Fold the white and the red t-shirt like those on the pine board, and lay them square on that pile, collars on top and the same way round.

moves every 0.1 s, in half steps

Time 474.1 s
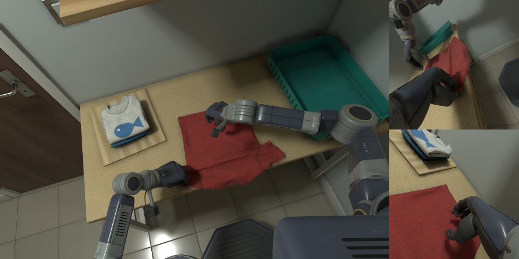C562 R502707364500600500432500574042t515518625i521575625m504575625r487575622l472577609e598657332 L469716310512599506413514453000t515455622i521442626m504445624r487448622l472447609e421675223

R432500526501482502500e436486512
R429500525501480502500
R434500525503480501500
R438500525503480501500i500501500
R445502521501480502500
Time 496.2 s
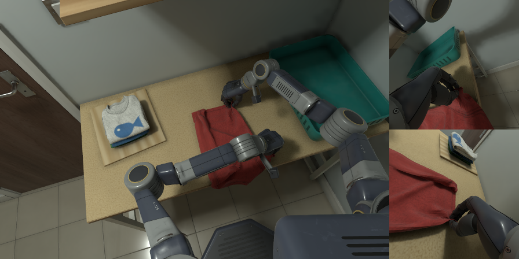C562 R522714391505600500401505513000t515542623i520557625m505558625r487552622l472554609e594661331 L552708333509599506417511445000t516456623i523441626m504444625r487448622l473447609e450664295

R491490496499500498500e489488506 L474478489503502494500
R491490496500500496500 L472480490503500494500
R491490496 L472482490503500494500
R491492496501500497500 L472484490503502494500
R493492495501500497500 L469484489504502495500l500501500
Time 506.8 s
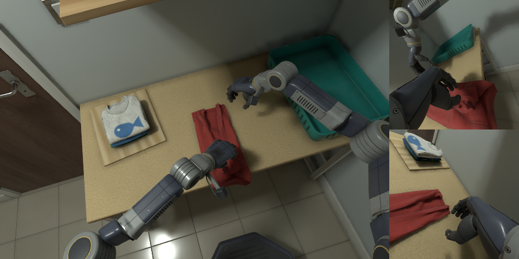C562 R526692379495600495424500564043t515518624i521576626m504576626r487576621l473579609e607652314 L513701324517597516429524434016t515469624i521439626m504437625r487439622l473437609e425656249

R502500499500502500500 L519532506500512500500t500496500i500505500m500505500r500505500l500504500
L516536505500510500500t500496500m500505500r500503500
L514536504500510500500t500496500i500504500m500505500r500504500l500504500
L507534501500508500500t500496500
L499530498500506500500t500495499i500504499
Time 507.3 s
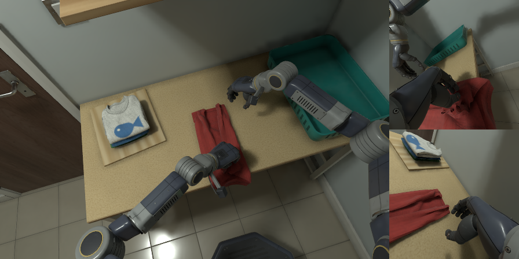C562 R526693379495600495424500565043t515518624i521576626m504576626r487576621l473579609e607652314 L517710326519597514423524441005t515464624i521444626m504444625r487444622l473442609e428661252

L485522494502504499500t500498500i500501500e496508489
L470514491t500495498i500504499m500502499r500506500l500504500e489506476
L461508487500500500500t500501501i500499501m501500500r500500499l500500499
L460504485i500499500m500499500r500499500l500499500
R501498497 L461500487m500499500
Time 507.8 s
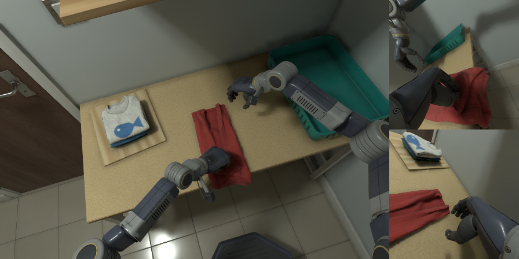C562 R526693379495600495424500565043t515518624i521576626m504576626r487576621l473579609e607652314 L509714323519597515422524442001t515461624i521446626m504445625r487446621l473443609e426663245

L462500489t500501500i500499500
R501498497 L467498490
L471496493t500501500i500498500m500498500r500498500l500499500
L475486496e492490489
L479476500t500502500i500498500r500497500l500498500
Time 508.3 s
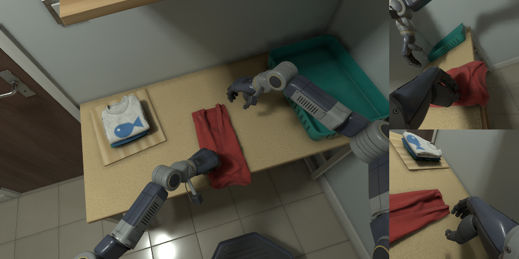C562 R526693379495600495424500565043t515518624i521576626m504576626r487576621l473579609e607652314 L499712322519597515422524442005t515463625i521443625m504443625r487443622l473441609e423664238

L483470502
L489468504t500502500i500498500m500499500l500498500
L493474504i500499500
L496480505
L498490501
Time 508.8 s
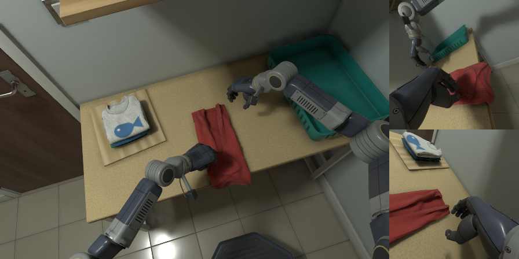C562 R526693379495600495424500565043t515518624i521576626m504576626r487576621l473579609e607652314 L496705323519597514422524442008t515465624i521442625m504442625r487441622l473439609e422660238

hold
L501498497
hold
L500498500t500501500i500499500m500499500r500499500l500499500
L498494505498496501500
L494488515498492501500t500502500i500498500m500497500r500498500l500498500
L490482524496488502500t500502500i500498500e498474522
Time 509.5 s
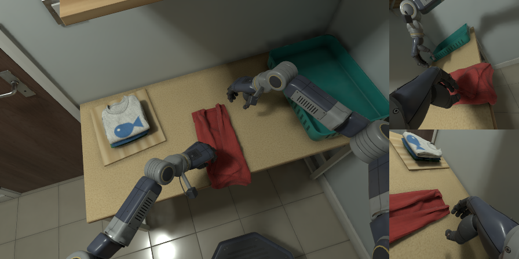C562 R526693379495600495424500565043t515518624i521576626m504576626r487576621l473579609e607652314 L495704325519597514424523440010t515466624i521441625m504441625r487440622l473438609e421659239

L488478532494484501500t500504500i500496500m500496500r500496500l500497500e500468530
L485474540492478502500i500497500e503464535
L483474548490476503500t500504500i500496500m500497500r500496500l500496500e506462540
L484476550492476502500t500503500m500497500e509460541
L487480551493476504500t500504500i500496500m500496500r500497500l500496500e514466542
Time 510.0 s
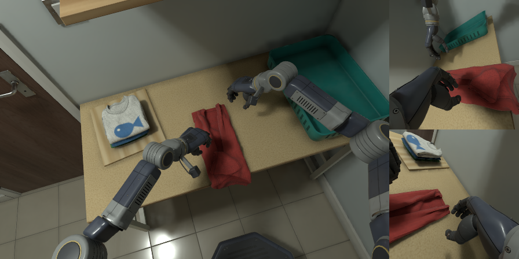C562 R526693379495600495424500565043t515518624i521576626m504576626r487576621l473579609e607652314 L491698337515598509437517424020t515471624i521436625m504436625r487435622l473433610e422648249

L487484551493476504500r500497500l500497500e520472546
L488488552492476502500t500504500i500496500m500497500r500496500l500496500e522474545
R501500497500502500500 L488492552492478502500t500503500i500497500m500497500r500496500l500497500e524478544
R499500498i500501500m500501500r500501500 L488496552492480502500t500504500i500497500m500497500r500496500l500497500e529486546
R495502503498504501500 L488500554494482501500i500497500m500497500l500497500e530488543
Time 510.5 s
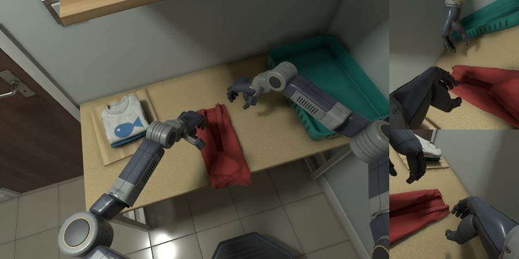C562 R526693379496600495424500565043t515518624i521576626m504576626r487576621l473579609e607652314 L487695350511599504453509412029t515475624i521431625m504431625r487430622l473429610e428642260

R488508507496508502500t500499500l500501500 L491502555494484501500t500504500i500497500m500497500r500497500l500496500e535498543
R481512511496508502500 L492504557494484501500i500497500m500497500r500497500e540506544
R474514514498508501500 L495508557495484498500t500504500i500497500m500496500r500497500l500497500e544500547
R470518516498508501500 L497512557495486498500i500497500r500497500l500497500
R468518520498508501500r500501500 L498512558496486500500t501503500i500497500m500497500r500497500l500497500
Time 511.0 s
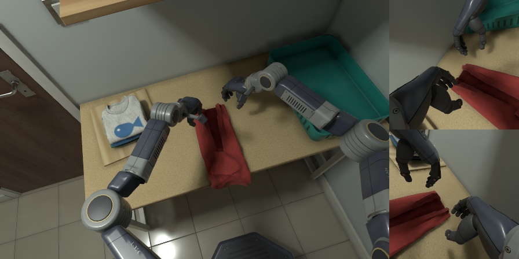C562 R521696382494600492429501570045t515517624i521576626m504577626r487577621l473579609e600652316 L485697367511599499468503405038t514480624i521427625m504426625r487426622l473424610e439641273

R468518520498508501500e448492505 L499514553496488500500t501503500i500497500m500498500l500497500
R470518516498506501500 L500516546496490500500m500498500r500498500
R477512512499504503500 L500512534498490501500t500502500
R485508506501504502500 L503508521498494501500i500499500
R494504501 L500502509
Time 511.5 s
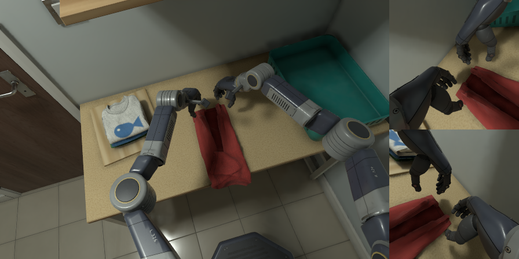C562 R513701388492599491433502575045t515517624i521576626m504577626r487578621l473579609e589651317 L485701380511599495478498403045t515483624i521423625m504423625r487423622l473421610e452643282

hold
R501496497500500500500
hold
R501500497 L501500497
R500506500 L502506499500498500500
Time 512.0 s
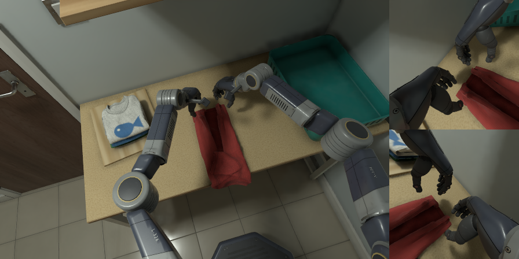C562 R512701388492599491434502575045t515517624i521576626m504577626r487578621l473579609e588651317 L485702381511599495478498403045t515483624i521423625m504423625r487423622l473421610e453643282

R498512501 L503512501
R496522500498502501500 L502522504501498497500
R494532501 L502532504501498497500
R496540500499502503500 L501538502
R499542498 L502542499500498500500
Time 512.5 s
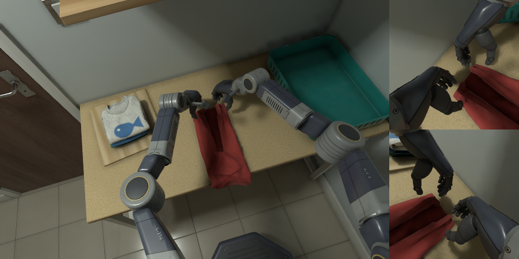C562 R511708389491599490434502575045t515517624i521576626m504577626r487578621l473579609e584655316 L485708382513599495479498402045t515483624i521423625m504423625r487423622l473421610e457648283

R501540497 L501540497
R503534496 L501534497
R501524497 L501524497
R501516497 L500518496
R500508496
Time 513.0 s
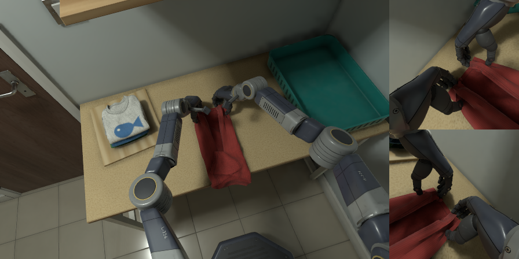C562 R511718389490599490435502576045t515517624i521576626m504576625r487578621l473579609e582658314 L485718382513599495480498402045t515484624i521423625m504423625r487423622l473421610e460653283

hold
Rm501501500
Ri500499500m501500500r500497500l500497500 Lt500499500m500499500r500503500l500502500
Rt501506500i500497500m500498500r500493500l500493500 Lt500492499i500504500m500501500r500505500l500505500
Rt501511499i500494499m500497500 Lt501484498i500508499m500503500
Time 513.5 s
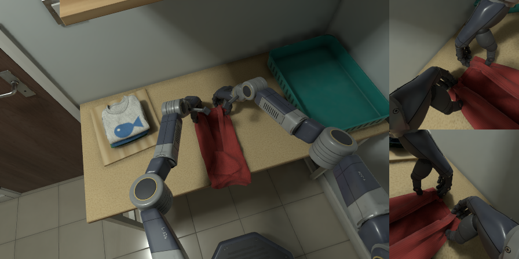C562 R511718389490599490435501576042t515519624i521575625m504576625r487573621l473575609e582659314 L485718382513599496480498402042t515481624i521424625m504423625r487426622l473424610e460653283

Rt501516497i500492498m500495499 Lt501479495i500511498m500505499
Rt501515497i499491498m500494499r500497500l500497500 Lt501479495i499511498m500508499r500503500l500503500
R503500494t501511497m500493499r500497501l500497500 L502500495t501488497m500508499r500505500l500505500
Rt501508499i500494500m500494500r500496501l500496500 Lt500497500i500504500r500506500l500505500
Rt500505499m500495500r500496500l500496500 Lt500502501m500503500r500507499l500506500
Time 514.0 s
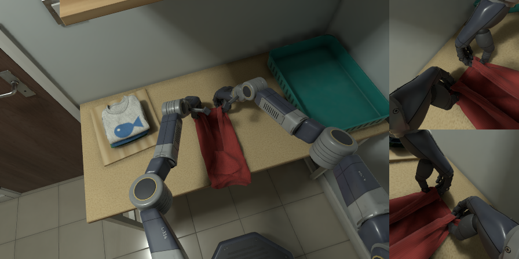C562 R511718389490599490435501576015t517537621i521564624m504569624r487569622l473569609e582659314 L485718382513599496480498402011t516460620i521436624m504432624r487432622l473430610e460653283

Rt500501500r500495500l500496500 Lt499505503i500500501m500502501r500506499l500505500
Rt499500501i500498500m500497500r500494500l500496500 Lt499505502
Rt499497501i500500501l500496500 L502498495t499505502i500499501r500503500l500503500
R502500495t500502500i500497500m500496500 L501500493t500498500i500502500m500503500r500503500l500503500
Rr500497500l500497500
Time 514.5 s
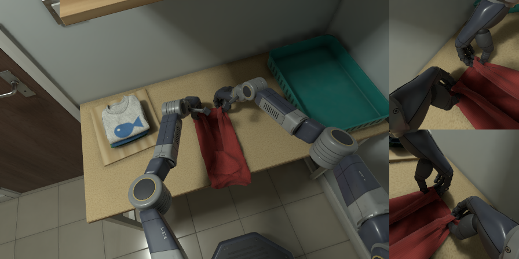C562 R511718389490599490435501576011t516537622i521562624m504565624r487562622l473564609e582659314 L485718382513599496480498402014t516464622i521437625m504433625r487438621l473436610e459653283

Rt500501500 Lt500498500
Rt500501500m500497500r500497500l500498500 Lt500498500i500502500m500503500r500502500l500501500
Rt500503500i500497500m500497500l500498500 Lt501494498i500505499m500504499l500502500
Rt500506498i500496499m500496499 Lt501491497i500506499m500505499
R504500495t501514495i499492497m500494498 Lt502484494i500509497m500507498r500502500l500502500
Rt501515494i499491497m500493498r500498500l500498500 Lt501486494i500509497
